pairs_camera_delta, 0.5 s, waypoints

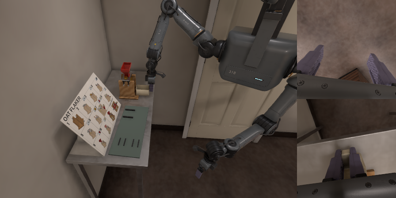R 22 -76 1239, 0 78 62, -7 62 -78, 17. L 321 413 937, -5 78 63, 79 -36 50, 94. Base. Camera 1623, 0 -78 -63

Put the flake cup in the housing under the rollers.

R: position x=-36 y=-1 z=+4 grip=-7 | L: position x=+0 y=+0 z=+0 | base forward=+0 left=+0 turn_left=+0.0
